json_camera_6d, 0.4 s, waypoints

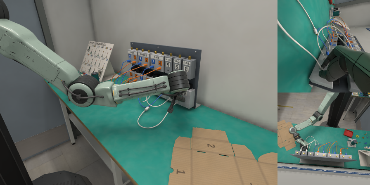R 205 31 816, 65 39 65, -57 -31 76, 1, tips 19 41 149, 22 69 150, 8 53 80, -14 50 71. Base. Camera 1194, -5 -91 -41
{"arm": {"position": [0.205, 0.031, 0.816], "rotation": [-0.499, 0.867, -0.020, -0.574, -0.313, 0.756], "gripper": 0.001, "thumb": [0.019, 0.041, 0.149], "index": [0.022, 0.069, 0.150], "middle": [0.008, 0.053, 0.080], "ring": [-0.014, 0.050, 0.071]}, "base": [0.000, 0.000, 0.000]}

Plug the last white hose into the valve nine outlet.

{"arm": {"position": [0.215, 0.027, 0.824], "rotation": [-0.498, 0.867, -0.020, -0.574, -0.312, 0.757], "gripper": 0.000, "thumb": [0.022, 0.072, 0.137], "index": [0.027, 0.040, 0.137], "middle": [0.008, 0.054, 0.078], "ring": [-0.014, 0.051, 0.068]}, "base": [0.000, 0.000, 0.000]}
